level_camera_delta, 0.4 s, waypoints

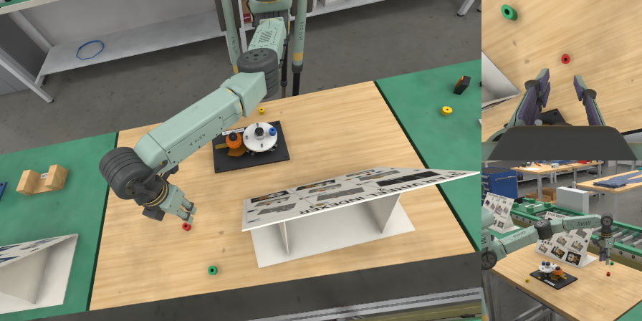R -242 571 179, 0 100 2, -96 0 27, 44. Base. Camera 674, -12 86 49, 99 14 0

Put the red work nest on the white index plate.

R486552484498497500500
